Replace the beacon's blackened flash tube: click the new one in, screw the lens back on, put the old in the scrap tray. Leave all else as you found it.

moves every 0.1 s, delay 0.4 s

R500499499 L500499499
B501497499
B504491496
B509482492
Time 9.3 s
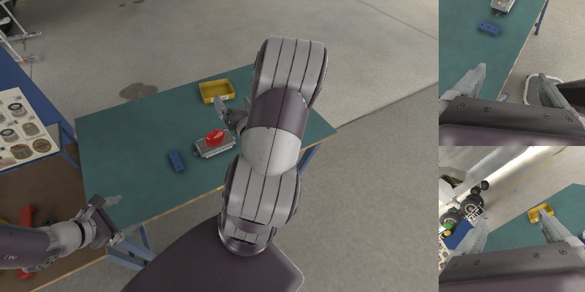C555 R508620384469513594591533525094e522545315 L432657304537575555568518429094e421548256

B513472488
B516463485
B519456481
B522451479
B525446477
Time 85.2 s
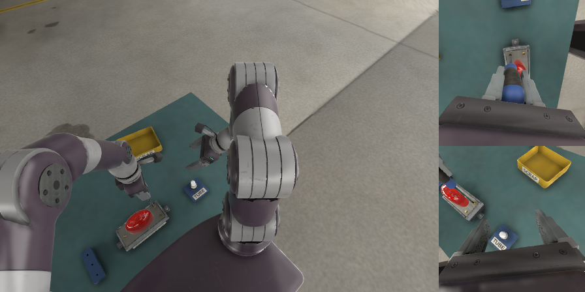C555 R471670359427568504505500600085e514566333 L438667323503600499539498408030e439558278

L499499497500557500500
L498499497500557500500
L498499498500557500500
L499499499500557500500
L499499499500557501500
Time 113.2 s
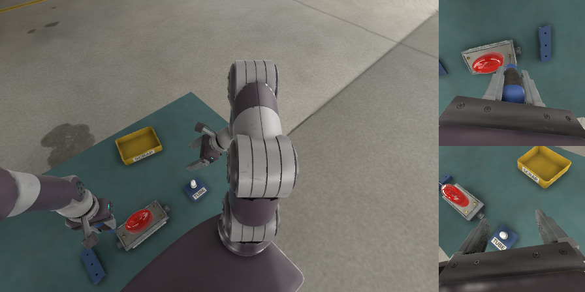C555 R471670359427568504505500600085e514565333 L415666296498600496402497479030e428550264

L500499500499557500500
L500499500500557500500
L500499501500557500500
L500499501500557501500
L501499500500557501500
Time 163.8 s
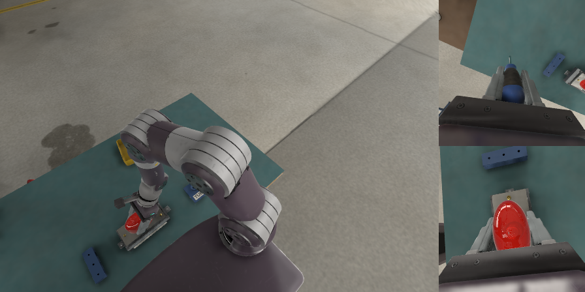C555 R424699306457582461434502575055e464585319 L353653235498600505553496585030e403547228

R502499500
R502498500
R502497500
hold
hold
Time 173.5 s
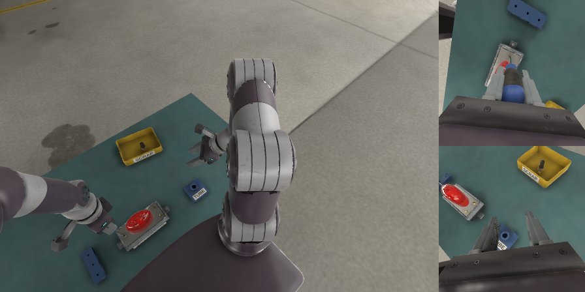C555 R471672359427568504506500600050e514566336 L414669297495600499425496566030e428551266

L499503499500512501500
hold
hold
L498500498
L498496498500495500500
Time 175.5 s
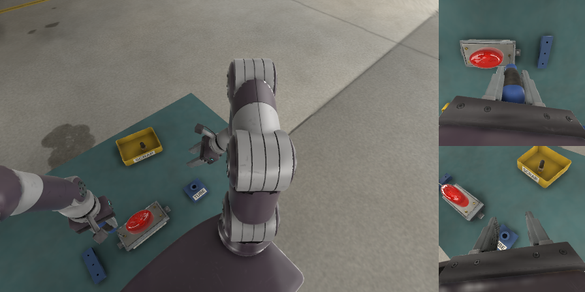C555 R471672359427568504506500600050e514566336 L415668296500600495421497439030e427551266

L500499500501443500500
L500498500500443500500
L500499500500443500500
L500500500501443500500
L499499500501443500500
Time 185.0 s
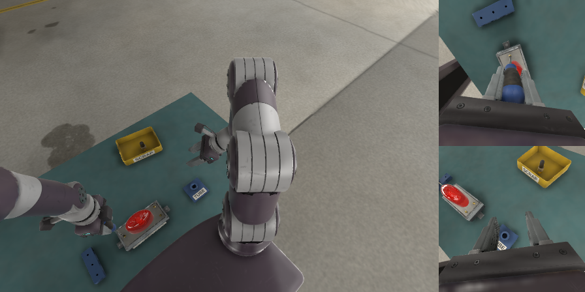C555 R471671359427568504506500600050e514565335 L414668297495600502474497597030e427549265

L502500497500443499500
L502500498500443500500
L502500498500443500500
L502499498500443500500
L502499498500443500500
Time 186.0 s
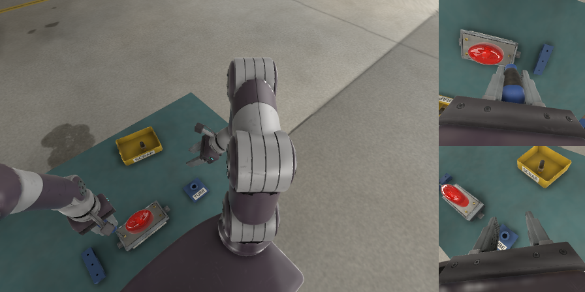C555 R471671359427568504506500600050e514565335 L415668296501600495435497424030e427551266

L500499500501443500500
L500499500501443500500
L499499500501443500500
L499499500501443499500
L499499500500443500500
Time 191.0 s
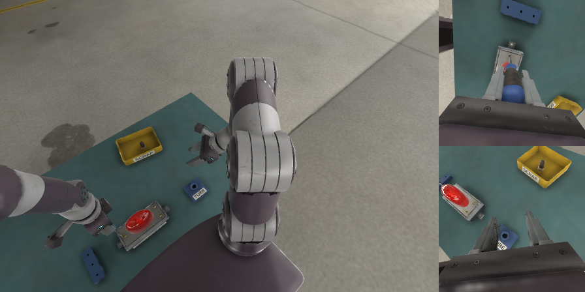C555 R471671359427568504506500600050e514565336 L414668297495600498421497561030e428549266

L501499499500443499500
L502500499500443500500
L502500500501443500500
L501499500501443500500
L501499500501443500500
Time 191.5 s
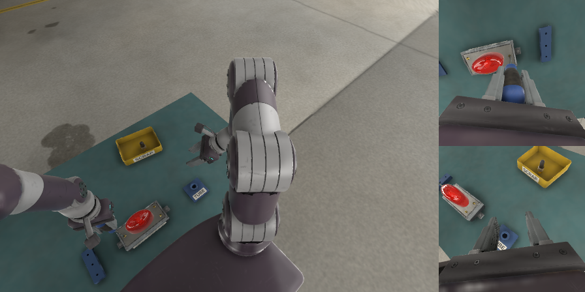C555 R471671359427568504506500600050e514565336 L415668296499600495409497458030e427550266

L501499500501443500500
L500499501501443499500
L500499501500443499500
L500500500500444500500
L499500500501443500500
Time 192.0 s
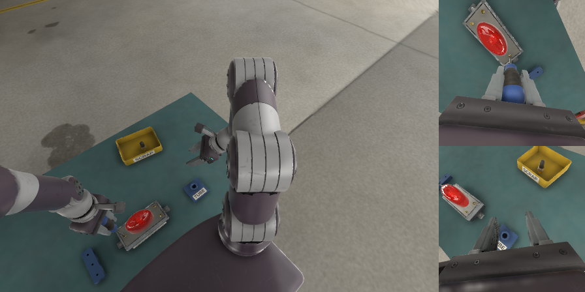C555 R471671359427568504506500600050e514565336 L416668297503600497495497400030e426551266

L499499499501443500500
L499499500500443500500
L499500499500448500500
L499502499500468500500
L500504499500488500500
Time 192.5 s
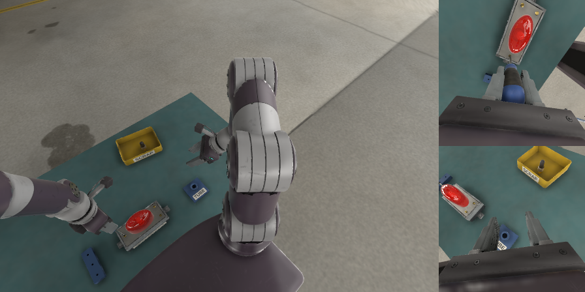C555 R471671359427568504506500600050e514565336 L415668298505600502587497450030e425550265

hold
L500503499
hold
hold
L501503498500525500500
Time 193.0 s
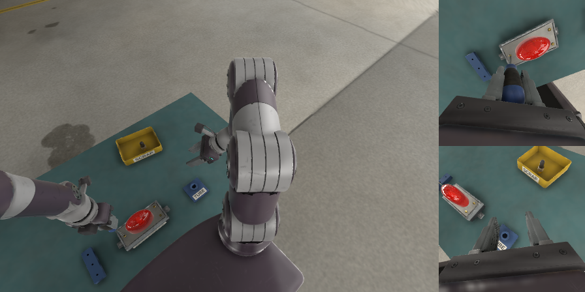C555 R471671359427568504506500600050e514565336 L415669298502600504599497510030e425550266

L501503498500549501500
L501503497500557500500
L500503497500559500500
L500503496500559500500
L500503497500558501500
L500503497500558501500
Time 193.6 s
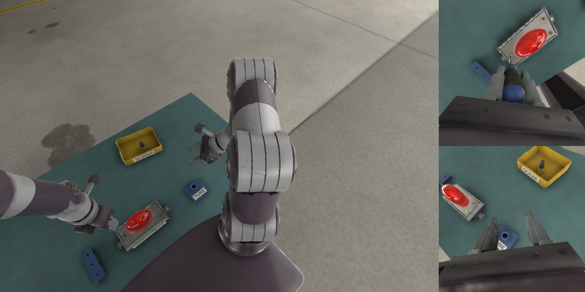C555 R471671359427568504506500600050e514565336 L415669298503600503597498475030e425550266

L500503497499558501500
L499503497499558500500
Re500500501 L498503497499559500500e502505500
L499503497500559500500
L499503497500558500500
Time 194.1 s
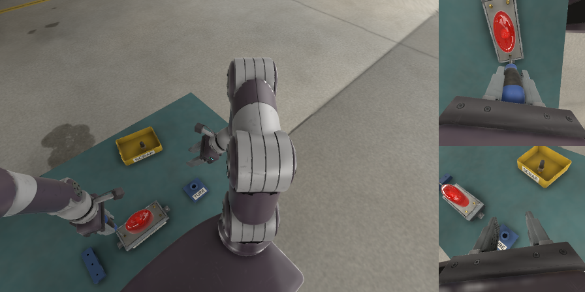C555 R471671359427568504506500600050e514565336 L415669297504600499522498403030e425551266

L499503497500558500500
L498503498499558500500
L498503498499559501500
L498503498499559501500
L498503499499558501500
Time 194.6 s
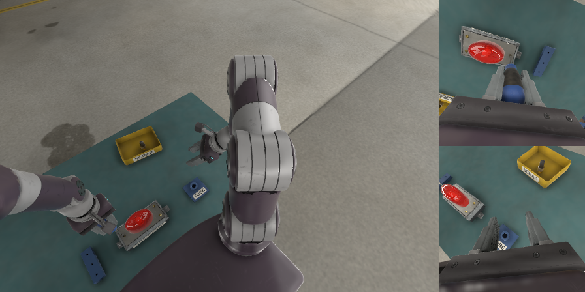C555 R471670359427568504506500600050e514564336 L415668297500600496424498435030e427551266

L498503499499558500500
L498504499500558500500
L499504499500558501500
L499504499500559501500
L498503500500555501500
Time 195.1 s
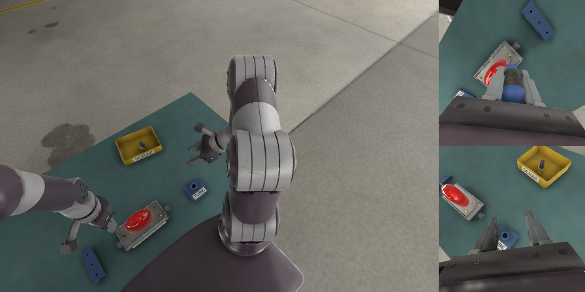C555 R471670359427568504506500600050e514564336 L414668297496600498407497538030e427550266

L498500499500534501500
L499498499500508501500
L499497498500479501500
L499497497500455501500
L499498496500445500500
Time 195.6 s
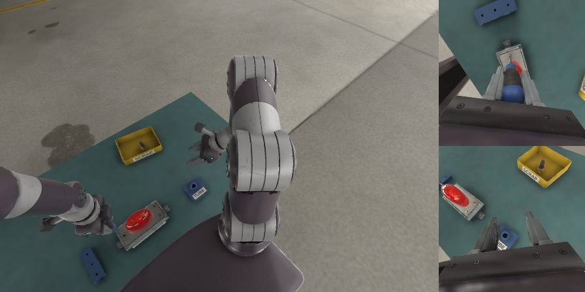C555 R471670359427568504506500600050e514564336 L414668298496600503488497599030e427549266

L500499497500443500500
L501500497500443500500
L502500497500443500500
L502500497501443499500
L502500498501442499500
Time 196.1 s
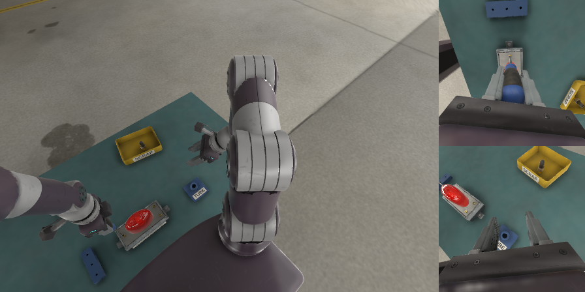C555 R471670359427568504506500600050e514564336 L414667297495600500445497583030e428549265

L502500499500443499500
L502500499501443499500
L502500499501443500500
L502500500501443500500
L502500500501443499500
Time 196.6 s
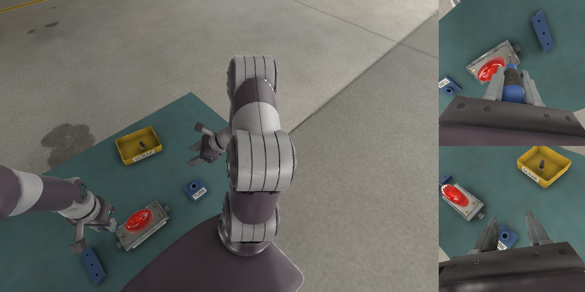C555 R471670359427568504506500600050e514564336 L414667296497600496401497489030e428550266

L501500500501443499500
L500500500501443500500
L500499500501443500500
L500499500500443500500
L500499500500444499500
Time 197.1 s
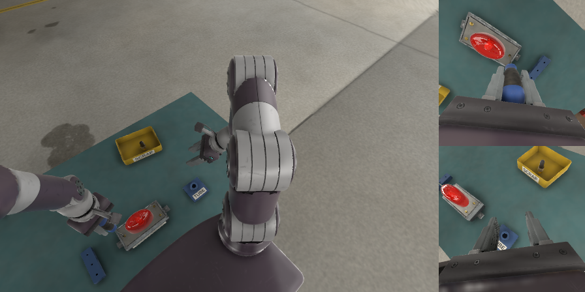C555 R471670359427568504506500600050e514564336 L415667297502600496464497407030e427550266

L500499500501444500500
L499499500501443500500
L499499500500443500500
L499500499500447500500
L499502499500467500500
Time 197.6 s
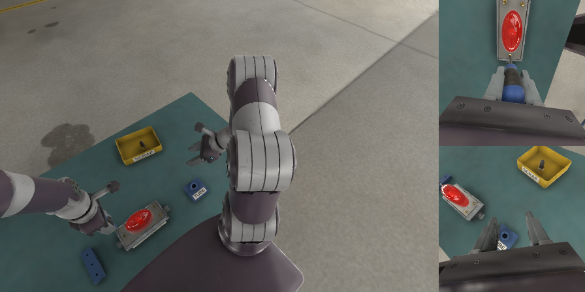C555 R471670359427568504506500600050e514564336 L415668298505600500566497425030e426550265

L500504499
L500504499
L500504499501500500500
hold
hold
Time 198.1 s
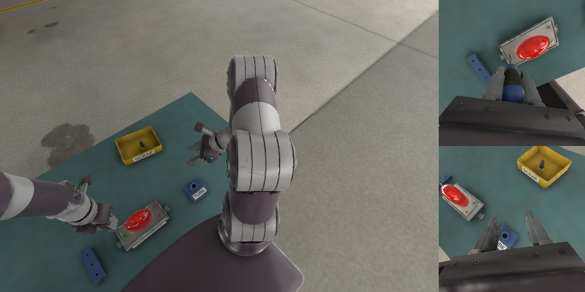C555 R471670359427568504506500600050e514564336 L415668298502600504600497508030e426550265

L500504499500525500500
L501504498500549501500
L501504497500557501500
L500504497500558500500
L500504497500558500500
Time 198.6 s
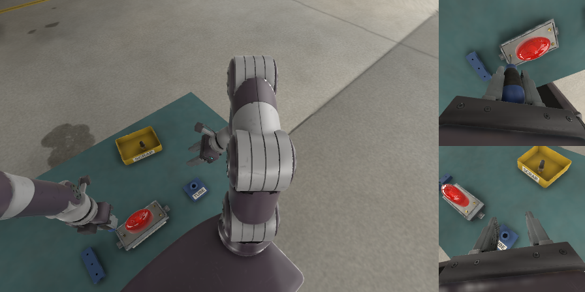C555 R471670359427568504506500600050e514564336 L415668298502600504599497510030e425550266

L500504497500558500500
L500504497500559501500
L500504497500559501500
L499504497499558500500
L498504497499558500500
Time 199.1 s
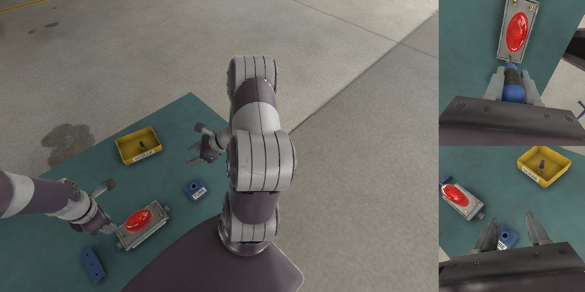C555 R471670359427568504506500600050e514564336 L415668298505600501562498421030e425550266

L498504497500558500500
L499504497500559500500
L499504497499559501500
L499504497499554501500
L498504497499534500500
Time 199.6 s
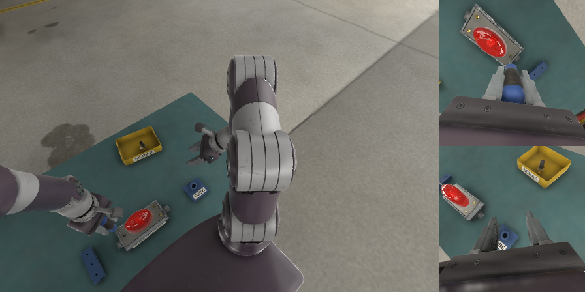C555 R471670359427568504506500600050e514564336 L415668297502600496459498409030e426551266

hold
hold
hold
L499504497499518501500
L499504497499535501500
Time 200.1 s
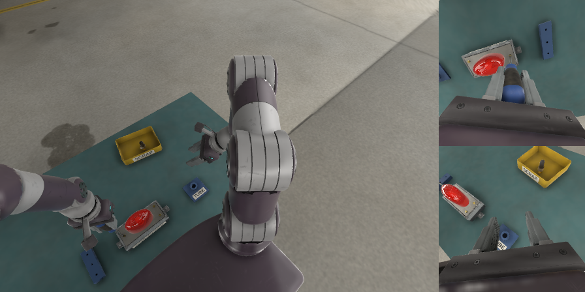C555 R471670359427568504506500600050e514564336 L414668297498600496402497479030e427551266

L498504498499541500500
L498504498499542500500
L498504498499542501500
L498504498499539501500
L499504498499526501500
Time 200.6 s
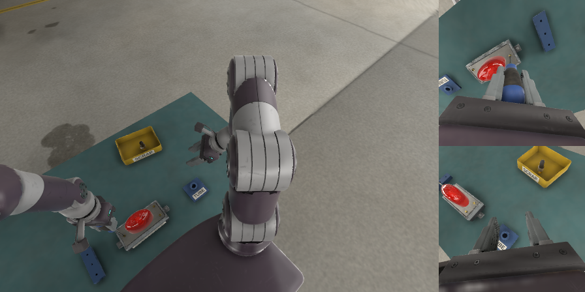C555 R471670359427568504506500600050e514564336 L414668297497600497400497506030e427550266

hold
hold
L499503498500497500500
L499502497500492500500
L499500497500492500500
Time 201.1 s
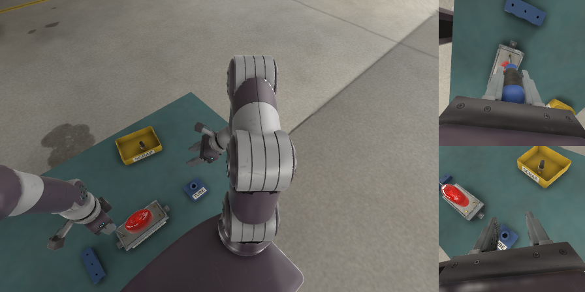C555 R471670359427568504506500600050e514564336 L414668297496600499424497565030e427550266

L499497498500494500500
L500492498500489500500
L500488498500480500500
L499489503502467500500
L498492510503455500500
